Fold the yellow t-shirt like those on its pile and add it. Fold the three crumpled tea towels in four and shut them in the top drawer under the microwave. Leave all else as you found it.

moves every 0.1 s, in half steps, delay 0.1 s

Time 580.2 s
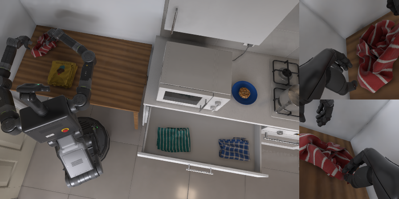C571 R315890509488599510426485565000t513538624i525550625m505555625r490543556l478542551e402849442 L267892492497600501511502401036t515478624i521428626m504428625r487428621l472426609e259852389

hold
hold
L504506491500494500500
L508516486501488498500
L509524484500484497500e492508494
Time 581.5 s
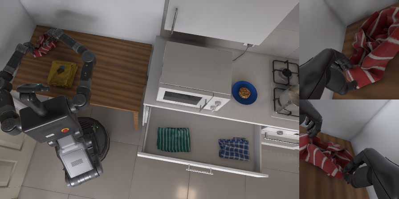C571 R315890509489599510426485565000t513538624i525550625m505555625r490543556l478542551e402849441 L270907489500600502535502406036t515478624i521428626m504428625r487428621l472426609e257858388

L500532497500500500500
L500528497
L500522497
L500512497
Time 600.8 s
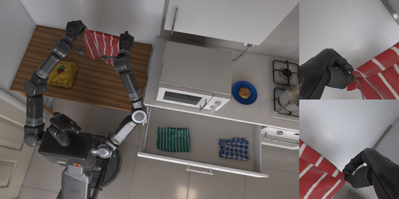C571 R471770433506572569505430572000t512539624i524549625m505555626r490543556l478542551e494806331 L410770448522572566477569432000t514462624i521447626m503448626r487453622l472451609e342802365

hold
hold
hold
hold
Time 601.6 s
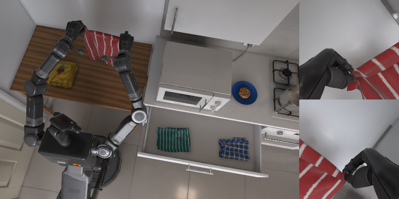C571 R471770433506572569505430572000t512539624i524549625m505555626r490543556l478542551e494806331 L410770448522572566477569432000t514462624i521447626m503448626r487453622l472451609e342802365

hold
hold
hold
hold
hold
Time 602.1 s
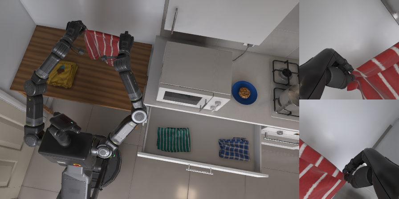C571 R471770433506572569505430572000t512539624i524549625m505555626r490543556l478542551e494806331 L410770448522572566477569432000t514462624i521447626m503448626r487453622l472451609e342802365

hold
hold
hold
hold
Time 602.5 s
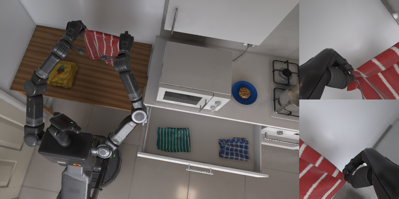C571 R471770433506572569505430572000t512539624i524549625m505555626r490543556l478542551e494806331 L410770448522572566477569432000t514462624i521447626m503448626r487453622l472451609e342802365

hold
hold
hold
hold
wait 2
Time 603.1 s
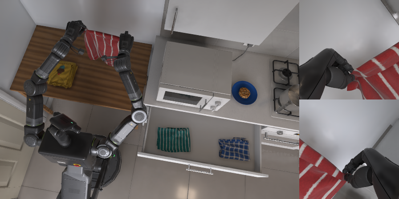C571 R471770433506572569505430572000t512539624i524549625m505555626r490543556l478542551e494806331 L410770448522572566477569432000t514462624i521447626m503448626r487453622l472451609e342802365

hold
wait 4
R494498488 L493500485
R491500479502500501500 L489500475501498498500
R488502472 L485502467500498497500
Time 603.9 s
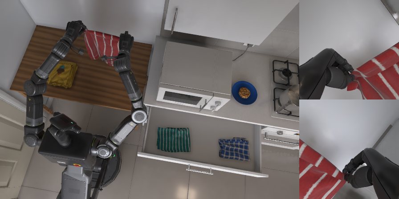C571 R471771433506572569505430572000t512539624i524549625m505555626r490543556l478542551e494806330 L410771447522572566477569432000t514462624i521447626m503448626r487453622l472451609e341802365

R488502469500500503500 L486502462500498497500
R488504466500500503500 L484506461501498496500
R486504465502500504500 L483506458501498496500
R486506462502498504500 L483508455500498497500
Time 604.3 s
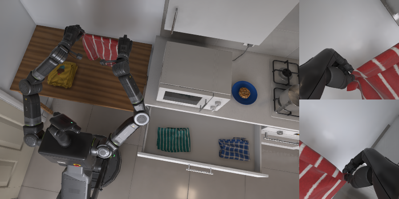C571 R469772427504571570507430571000t512539624i524549625m505555626r490543556l478542551e498808327 L407771440522571567480570432000t514462624i521447626m503448626r487453622l472451609e333803366

R485506459 L484508451498496496500
R486508455499500504500 L481510449499496494500e465498497
R484508454501500506500 L481508449
R483512453e522508474 L479510447500498497500
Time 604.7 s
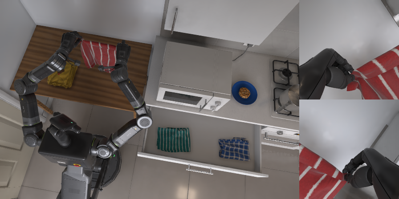C571 R467774419502571571508429570000t512539624i524549625m505555626r490543556l478542551e502810323 L404774431523570567484571431000t514462624i521447626m503448626r487453622l472451609e326803366

R483512453502500504500e521506471 L480510446499496494500
R484512451502500504500 L478512445
R485514449501498506500 L480514443501496496500
R483512448 L480514446501496496500
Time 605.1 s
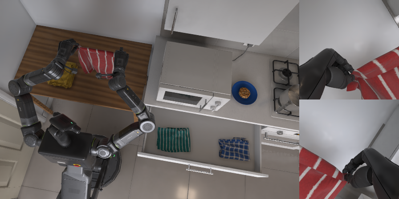C571 R464777410500569572511428569000t512539624i524549625m505555626r490543556l478542551e507811318 L401776420524569568488571431000t514462624i521447626m503448626r487453622l472451609e319803366

R482514450500500503500 L480514446
R482514450 L480516446498498499500
R482516450 L480516446498500499500e477496491
R482516450500500500500 L481516449
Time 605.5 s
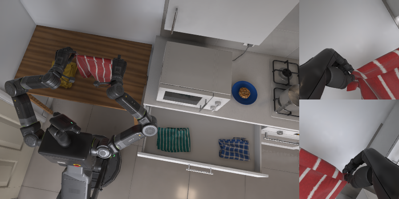C571 R461780400498569573512428568000t512539624i524549625m505555626r490543556l478542551e510814313 L397780409524569569491572431000t514462624i521447626m503448626r487453622l472451609e314804365

R484516451 L481516451500500500500
R485518452 L483518453
R487518453500500500500e512506474 L484518454
R486518455 L485518457500500500500
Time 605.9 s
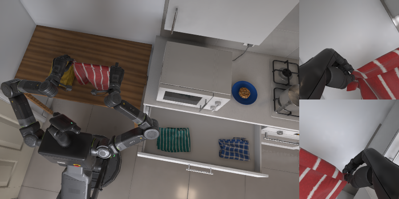C571 R458784390498568573512428568000t512539624i524549625m505555626r490543556l478542551e513816309 L394784399524568569491572431000t514462624i521447626m503448626r487453622l472451609e310803363

R486516458 L483518458
R487514461500500500500 L486516462
R487514463 L486514465501500498500
R489514467 L488512469e487494491
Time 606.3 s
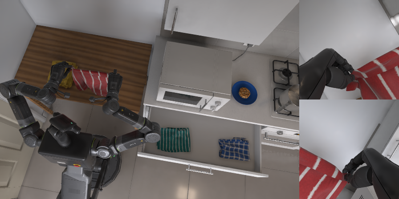C571 R455788381498568573512428568000t512539624i524549625m505555626r490543556l478542551e515817305 L391788391524568569491572432000t514462624i521447626m503448626r487453622l472451609e307804362

R490510473 L489510475e491494491
R493504482 L492506484
hold
hold
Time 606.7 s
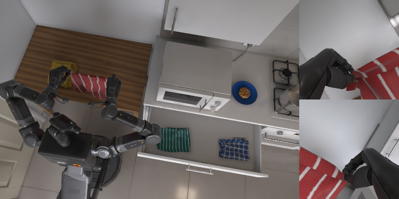C571 R454790376498568573512427568000t512539624i524549625m505555626r490543556l478542551e515818303 L390790386525568569492573432000t514462624i521447626m503448626r487453622l472451609e305803361

hold
hold
hold
hold
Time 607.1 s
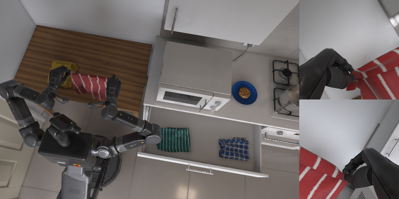C571 R454790376498568573512428568000t512539624i524549625m505555626r490543556l478542551e515818303 L390790386525568569491573432000t514462624i521447626m503448626r487453622l472451609e305803361

hold
hold
hold
L497498498
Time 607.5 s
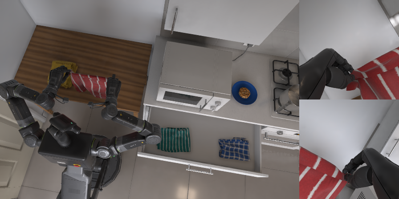C571 R454790376498568573512428568000t512539624i524549625m505555626r490543556l478542551e515818303 L390790386525568569491573432000t514462624i521447626m503448626r487453622l472451609e305803361

hold
hold
hold
hold
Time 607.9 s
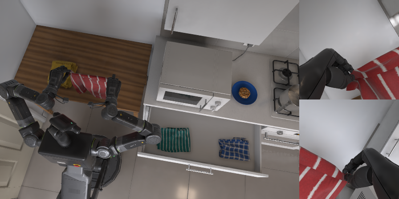C571 R454790376498568573512428568000t512539624i524549625m505555626r490543556l478542551e515818303 L390790386525568569491573432000t514462624i521447626m503448626r487453622l472451609e305803361

hold
hold
R499504509 L499504509
R500510520 L500510520499500502500
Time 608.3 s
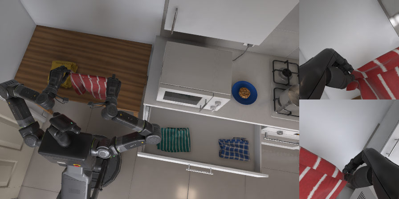C571 R454790376498568573512428568000t512539624i524549625m505555626r490543556l478542551e515818303 L390790386525568569491573432000t514462624i521447626m503448626r487453622l472451609e305803361

R502516528497498500500 L502516528
R505518531 L502518531497500500500
R504520532497500500500 L502520534
R504520535 L502520534497500500500
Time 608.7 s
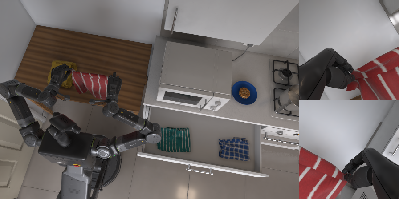C571 R455794381497569572512429569000t512539624i524549625m505555626r490543556l478542551e516820304 L390794391524569568491572431000t514462624i521447626m503448626r487453622l472451609e305806363

R503522537497500500500 L503522537497500500500
R504524538496500499500e501508508 L503524540496500499500
R503524540496500499500e500506510 L503526540496500499500
R504526542e501510513 L502528541496502502500
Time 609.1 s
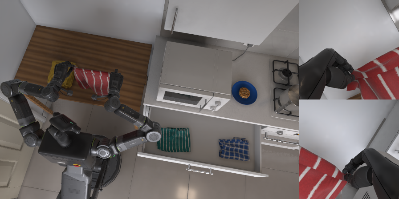C571 R456799389497571570512430571000t512539624i524549625m505555626r490543556l478542551e516822307 L392799399524571566491570429000t514462624i521447626m503448626r487453622l472451609e305810366

R505530544497500500500e499508512 L504528542496502502500
R505532544494498501500e498508513 L504532545
R505530544 L506532546496500499500
R506532546496500499500 L504534545496500499500e501518508
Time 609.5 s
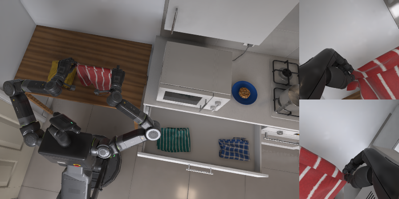C571 R458805399497573568512433573000t512539624i524549625m505555626r490543556l478542551e516823309 L393805408524573564489567427000t514462624i521447626m503448626r487453622l472451609e305815369

R506536549496500499500 L505534548496500502500
R505536548 L505536548496500502500
R505536548497500500500 L505538548
R505536548494500501500 L505536548496502499500
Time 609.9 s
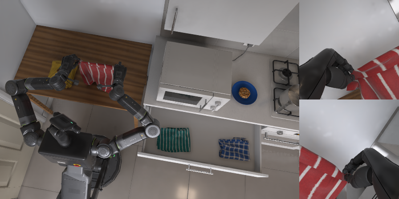C571 R459813409497575566511435575000t512539624i524549625m505555626r490543556l478542551e515826314 L395813419523576561489565425000t514462624i521447626m503448626r487453622l472451609e306820371

R506538549 L505538548
R506538549497500500500 L505538551497500500500
R506538549497500500500 L506538549496500502500
R506536549496498499500e491506523 L505536551e509518509
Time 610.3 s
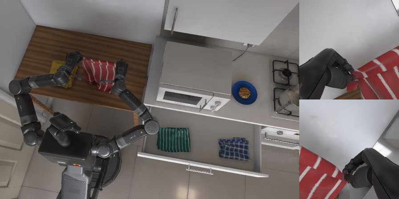C571 R461822419496577563512437577000t512539624i524549625m505555626r490543556l478542551e514829319 L396822429523577559488563423000t514462624i521447626m503448626r487453622l472451609e307826374

R508536550e491508523 L505538551497500500500
R506536549497500500500e488508526 L505536548498500499500
R506538549 L506536549498500499500
R506534549 L505536551498500499500
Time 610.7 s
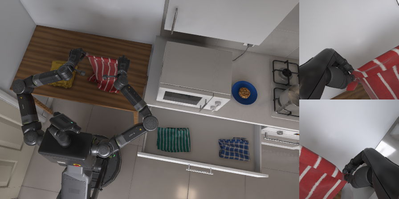C571 R462830430496579561511440579000t512539624i524549625m505555626r490543556l478542551e512830324 L398830440522579557487560421000t514462624i521447626m503448626r487453622l472451609e309830376

R505534548500500500500 L503536550497500500500
R505532548497500500500 L505532548
R506532546 L504530545
R506528546 L504530545500500500500
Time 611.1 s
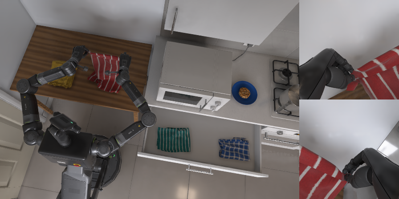C571 R464838441495580560511441580000t512539624i524549625m505555626r490543556l478542551e509833330 L400838451522580556487559420000t514462624i521447626m503448626r487453622l472451609e313835378

R505528544503500500500e483510527 L505530544
R505526544e483508523 L505526544503500500500
R507524542506500499500 L504524542504500498500
R503522540506502499500 L503520540507500498500
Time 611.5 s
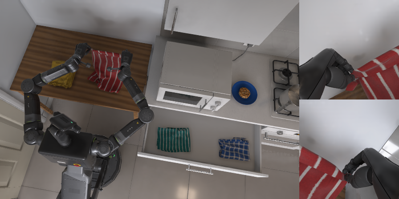C571 R466844451495580560511441580000t512539624i524549625m505555626r490543556l478542551e505835335 L401844460522580556487559420000t514462624i521447626m503448626r487453622l472451609e317839380

R503522537506502499500 L503522537
R504518535 L504520535506500499500e519512504
R505516534503500500500 L502518534
R505514531503500500500 L502516531504500498500
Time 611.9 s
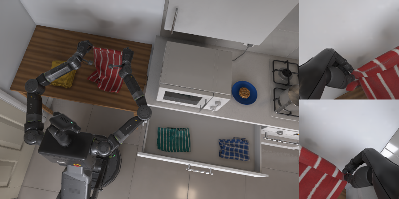C571 R467849459496578562512438578000t512539624i524549625m505555626r490543556l478542551e502839340 L402849469523578558487562422000t514462624i521447626m503448626r487453622l472451609e321842381

R503512527506500499500 L502510528504498498500
R501512523 L501510523
R501506513 L501504513503500500500
R499498504
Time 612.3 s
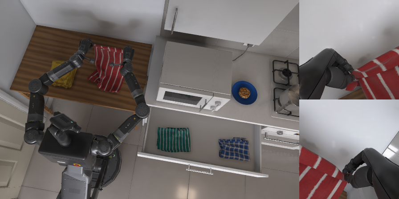C571 R468853466496577564511437576000t512539624i524549625m505555626r490543556l478542551e499841344 L404853475523577560488563424000t514462624i521447626m503448626r487453622l472451609e326844381

hold
hold
hold
hold
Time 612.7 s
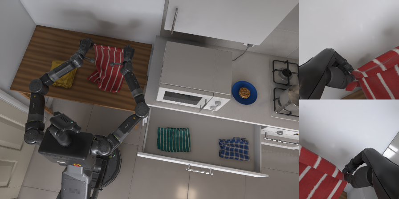C571 R468853466496576564511436576000t512539624i524549625m505555626r490543556l478542551e498841344 L404853476523576561488564424000t514462624i521447626m503448626r487453622l472451609e326845381

hold
R500498497
hold
R500496497
hold
L497498498
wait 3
R499504502 L498504506
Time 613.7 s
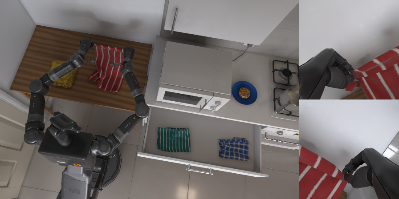C571 R468853466496576564511436576000t512539624i524549625m505555626r490543556l478542551e498841344 L404853476523576561488564424000t514462624i521447626m503448626r487453622l472451609e326845381

R499512504e491500509 L499512514498500499500
R501520508497500500500 L502520521497500500500
R500520510 L502522524497500500500
R500528510497500500500 L501528523497500500500
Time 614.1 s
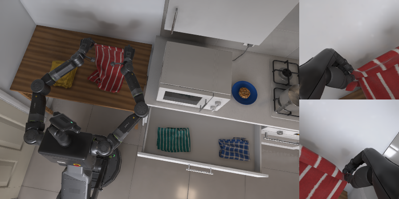C571 R468856468496577564511437577000t512539624i524549625m505555626r490543556l478542551e497841345 L404856480523577560488563423000t514462624i521447626m503448626r487453622l472451609e329845381

R500530510497500500500 L501528523497500500500
R500532507497500500500 L499530522
R499532504497500500500 L501534518497500500500
R500536503496500499500 L499536514497500500500
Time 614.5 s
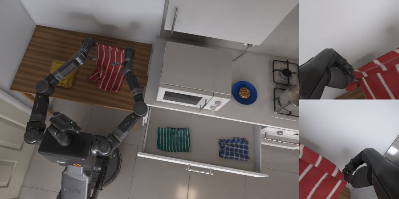C571 R469863470495578562512439578000t512539624i524549625m505555626r490543556l478542551e496844347 L405863485523578558488561422000t514462624i521447626m503448626r487453622l472451609e334848381

R500534503 L499534512497500500500
R499534502 L497534510497500500500
R497534500497500500500 L499534509
R497528500 L496528505497500500500
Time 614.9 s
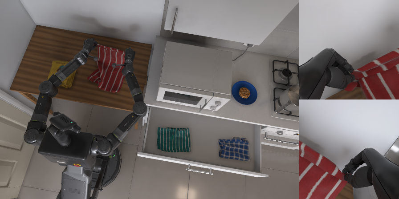C571 R469871471496580560512440579000t512539624i524549625m505555626r490543556l478542551e495848348 L405871488522580556487559420000t514462624i521447626m503448626r487453622l472451609e339851381

R498524499 L497524500
R500512497 L496512499
R500504497498500499500 L497504498
hold
